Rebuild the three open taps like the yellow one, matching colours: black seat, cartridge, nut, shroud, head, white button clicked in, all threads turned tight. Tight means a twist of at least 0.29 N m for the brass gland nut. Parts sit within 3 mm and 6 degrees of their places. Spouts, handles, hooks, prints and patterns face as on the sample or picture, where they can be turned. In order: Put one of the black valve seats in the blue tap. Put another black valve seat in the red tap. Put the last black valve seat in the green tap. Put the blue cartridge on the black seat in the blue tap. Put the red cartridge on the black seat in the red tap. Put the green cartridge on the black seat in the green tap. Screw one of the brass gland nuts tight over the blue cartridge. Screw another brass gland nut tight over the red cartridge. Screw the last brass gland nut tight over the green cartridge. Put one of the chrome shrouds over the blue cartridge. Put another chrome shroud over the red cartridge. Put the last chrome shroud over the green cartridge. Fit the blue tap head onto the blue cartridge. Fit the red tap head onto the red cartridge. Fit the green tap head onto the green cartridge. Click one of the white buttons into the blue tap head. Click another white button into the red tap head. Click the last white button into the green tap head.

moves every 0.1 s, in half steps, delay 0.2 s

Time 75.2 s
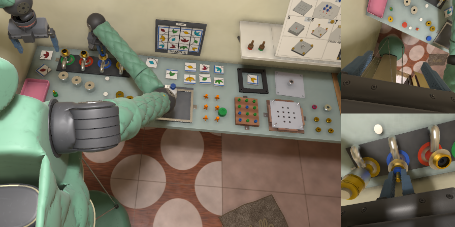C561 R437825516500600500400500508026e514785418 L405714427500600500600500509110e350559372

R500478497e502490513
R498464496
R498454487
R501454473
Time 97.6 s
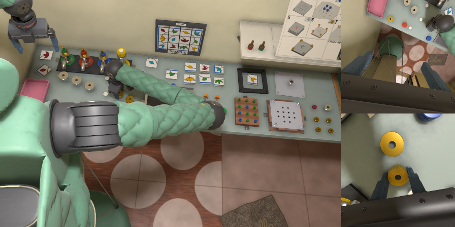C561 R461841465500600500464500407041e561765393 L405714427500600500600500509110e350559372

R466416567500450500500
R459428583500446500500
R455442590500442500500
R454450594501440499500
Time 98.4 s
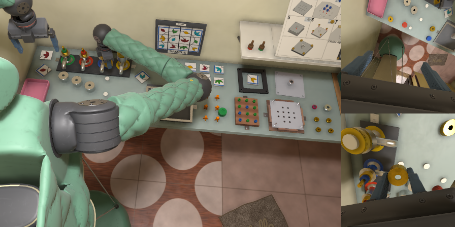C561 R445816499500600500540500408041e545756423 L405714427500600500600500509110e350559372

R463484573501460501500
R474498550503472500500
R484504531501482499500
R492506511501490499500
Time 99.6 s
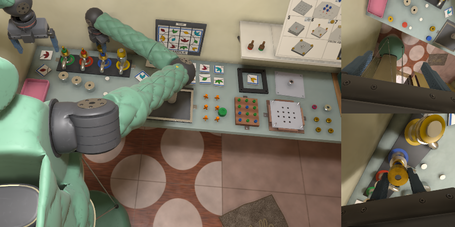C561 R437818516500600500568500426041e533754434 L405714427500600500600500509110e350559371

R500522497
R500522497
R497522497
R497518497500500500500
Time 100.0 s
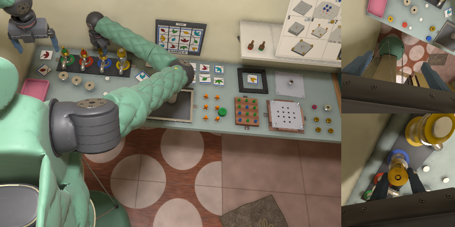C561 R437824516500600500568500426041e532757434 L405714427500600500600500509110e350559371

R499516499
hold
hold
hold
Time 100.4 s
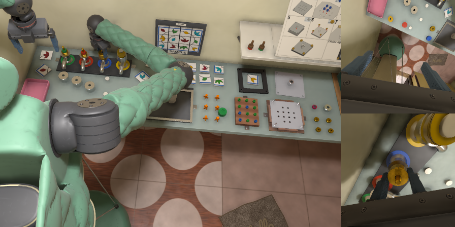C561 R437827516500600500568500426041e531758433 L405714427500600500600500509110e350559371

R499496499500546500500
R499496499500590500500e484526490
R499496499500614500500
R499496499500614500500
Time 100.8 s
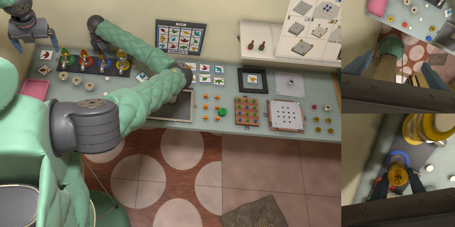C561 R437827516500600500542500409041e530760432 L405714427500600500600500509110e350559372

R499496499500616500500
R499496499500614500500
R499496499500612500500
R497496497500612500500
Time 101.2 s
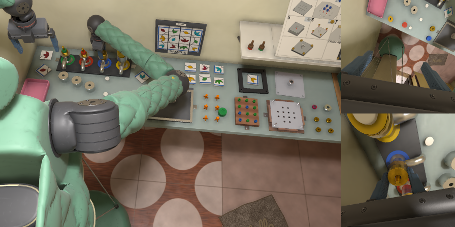C561 R437827516500600500462500407041e526769427 L405714427500600500600500509110e350559371

R497496497500614500500
R497496497500616500500e464542482
R497496497500614500500
R497496497500614500500
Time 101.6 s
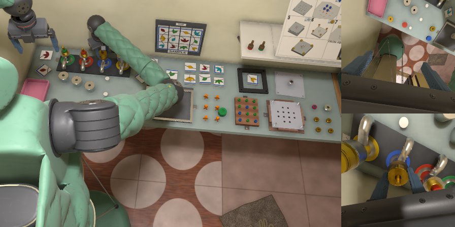C561 R437827516500600500404500473041e521777422 L405714427500600500600500509110e350559371

R497496497500616500500
R497496497500612500500
R497496497500614500500
R497496497500614500500
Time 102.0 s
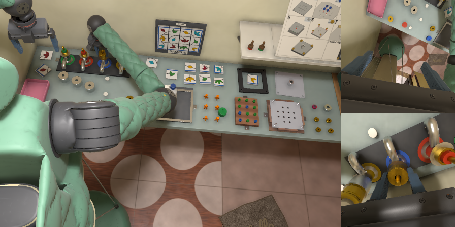C561 R437827516500600500410500543041e513787416 L405714427500600500600500509110e350559371

R497496497500616500500e436540477
R497496497500614500500
R497496497500614500500
R497496497500608500500
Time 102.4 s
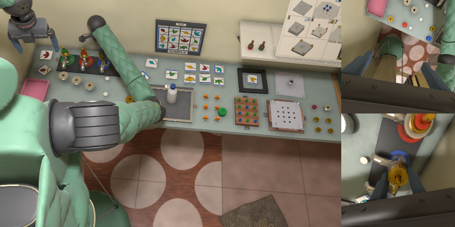C561 R437827516500600500471500596041e501796410 L405714427500600500600500509110e350559371

R497496497500590500500e433524486
R497496497500568500510
R497496497500540500500
R497496497500506500500
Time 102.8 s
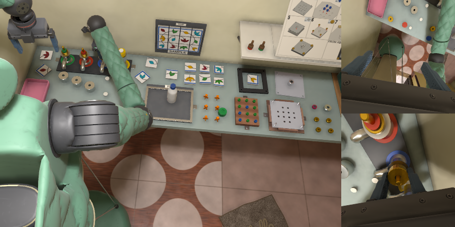C561 R437828516500600500539500592041e488803404 L405714427500600500600500509110e350559372

R497496497500456500500
R497496500500412500500e560468536
R500496500500388500500
R499496499500384500500
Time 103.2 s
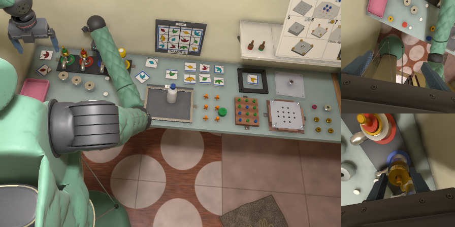C561 R437827516500600500512500599051e493801406 L405714427500600500600500509110e350559372

R497496497499386501500
R499496499499386501500e559448540
R499496499500386500500
R499494499500388500500
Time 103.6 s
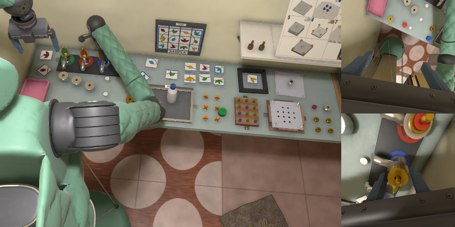C561 R437828516500600500434500575051e507792413 L405714427500600500600500509110e350559372

R498496496499388501500
R500496497499386501500
R499496499500386500500
R499496499500386500500
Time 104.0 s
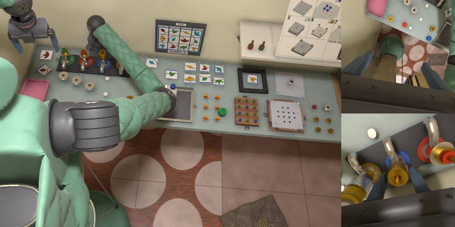C561 R437827516500600500400500505051e517782419 L405714427500600500600500509110e350559372

R499496499500386500500
R497496497500388500500
R500496497500386500500e521452534
R497496497500388500500
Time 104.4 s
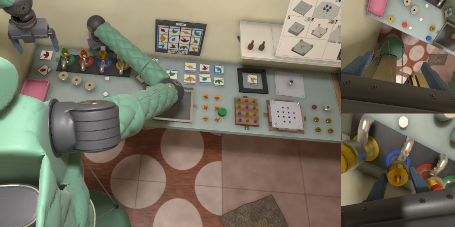C561 R437828516500600500429501430051e524773425 L405714427500600500600500509110e350559372

R499494499500386500500
R497496497500384500500
R499496499500386500500
R500496497499392499500
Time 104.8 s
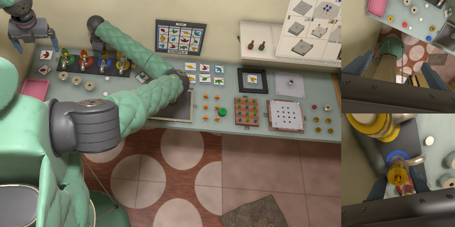C561 R437828516500600501503501400051e529764430 L405714427500600500600500509110e350559372

R499494499500410500500
R499496499500434500484
R497496497500462500500
hold
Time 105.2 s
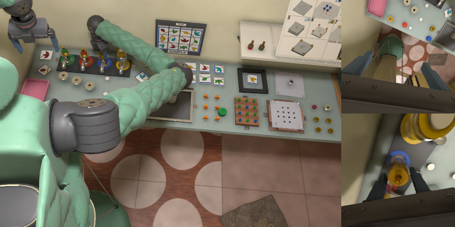C561 R437828516500600500566500425051e531758433 L405714427500600500600500509110e350559372

R500496497500498500500
hold
hold
R499496499
R499496499500500500490
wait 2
R499496499500546500500
R499496499500592500500
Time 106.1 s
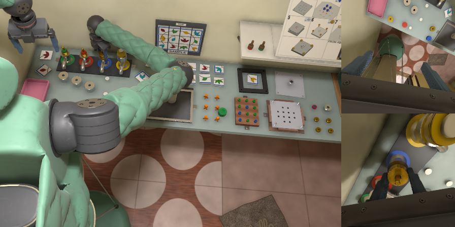C561 R437828516500600500568500427041e531757433 L405714427500600500600500509110e350559372

R499496499500612500500
R499496499500614500500
R499496499500614500500e477536486
R499496499500614500500
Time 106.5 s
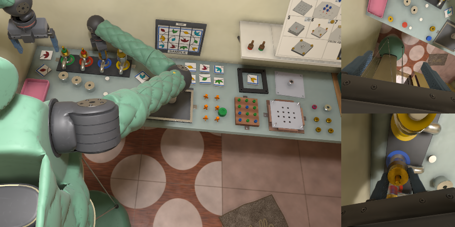C561 R437828516500600500514500401041e528764430 L405714427500600500600500509110e350559371

R499496499500612500500
R499496499500614500500
R499496499500616500500
R497496497500614500500
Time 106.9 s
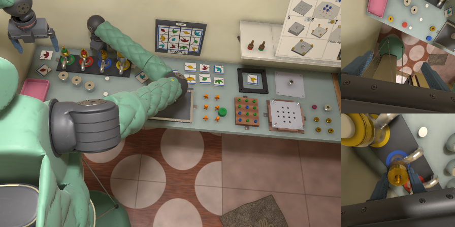C561 R437828516500600500437500422041e524772425 L405714427500600500600500509110e350559371

R497496497500614500500
R497496497500614500500
R497496497501616499500
R497496497501616499500e451542478
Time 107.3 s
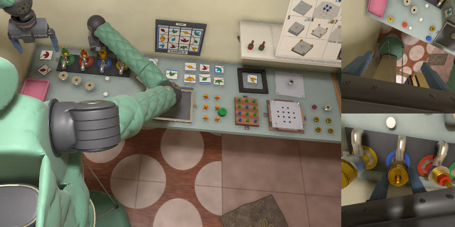C561 R437828516500600500400500493041e518782419 L405714427500600500600500509110e350559371

R497496497500614500500
R497496497500612500500
R497496497500614500500
R497496497500614500500
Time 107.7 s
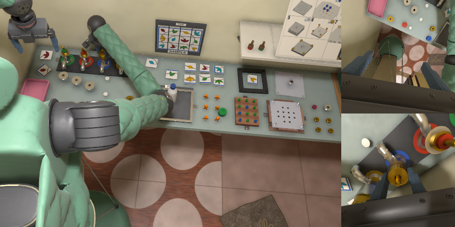C561 R437828516500600500427500568041e508791413 L405714427500600500600500509110e350559371

R496496499500612500500e429536479
R496496499500610500500
R496496499500592500500
R496496499500570500510
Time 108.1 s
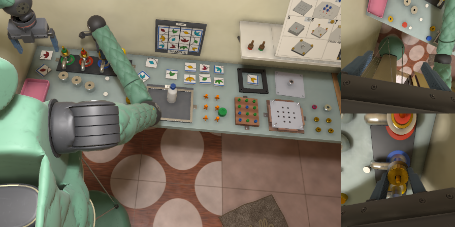C561 R437828516500600500499500600041e494800407 L405714427500600500600500509110e350559371

R496496499500538500509
R496496499500506500500
R496496499500456500500e532480522
R496496499500412500500
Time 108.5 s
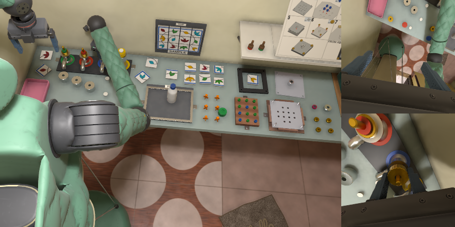C561 R437828516500600500540500592041e487803404 L405714427500600500600500509110e350559372

R499496499500388500500
R499496499500384500500e570454540
R497496497500384500500
R497494497499386501500
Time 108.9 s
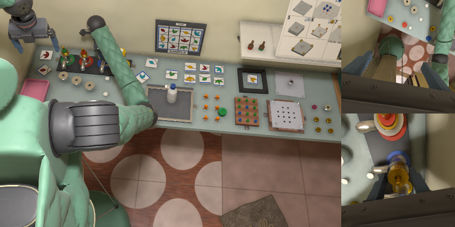C561 R437828516501600500481500598050e501796410 L405714427500600500600500509110e350559372

R498496496499384501500
R499496499500388500500
R499496499500388500500e543448539
R499496499499388501500
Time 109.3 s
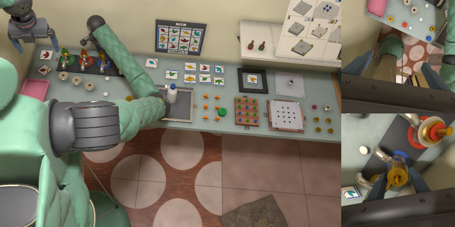C561 R437828516500600500415500552050e513787416 L405714427500600500600500509110e350559372

R499496499499388501500
R497496497500386500500
R498494496500384500500
R498496496500386500500
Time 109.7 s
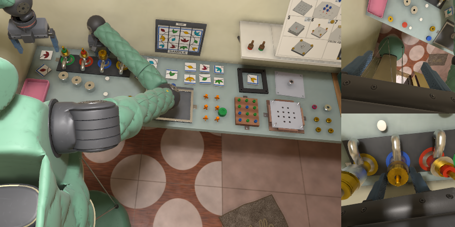C561 R437828516500600500403500475050e521777423 L405714427500600500600500509110e350559372

R499496499500388500500
R499496499500388500500
R499494499500388500500
R497496497500388500500
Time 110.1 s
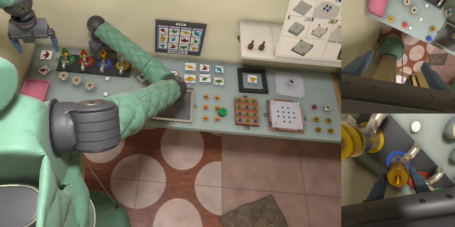C561 R437828516500600500463500407050e527768428 L405714427500600500600500509110e350559372

R499496499500388500500
R500496497499388499500
R499494499500408500500
R497496497500430500484
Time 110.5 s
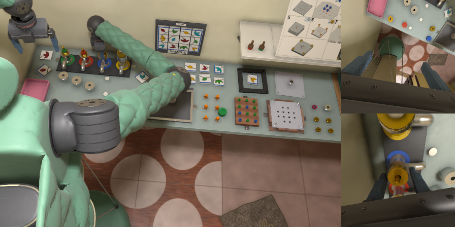C561 R437828516500600500531500405050e530760432 L405714427500600500600500509110e350559372

R497496497500462500500e497484514
hold
R499496499500498500500
hold
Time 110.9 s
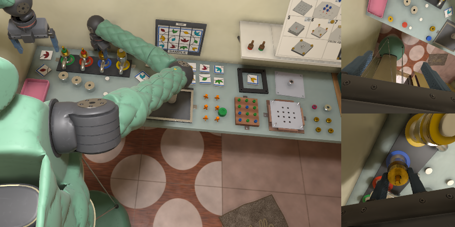C561 R437828516500600500568500427041e531756434 L405714427500600500600500509110e350559371

R499496499500500500492
hold
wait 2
R499498499500546500500
R499498499500592500500
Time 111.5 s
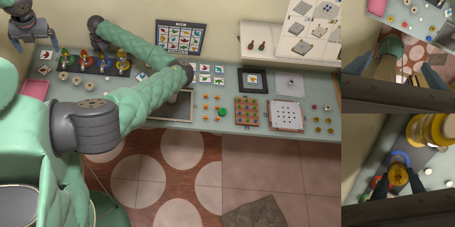C561 R437828516500600500568500427041e531756434 L405714427500600500600500509110e350559371

R497498497500612500500
R497498497500614500500
R497498497500616500500
R497498497500614500500
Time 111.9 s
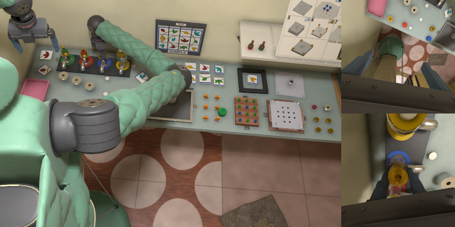C561 R437828516500600500503500400041e529763430 L405714427500600500600500509110e350559371

R497498497500612500500
R497498497500614500500
R497498497500614500500
R497498497500614500500
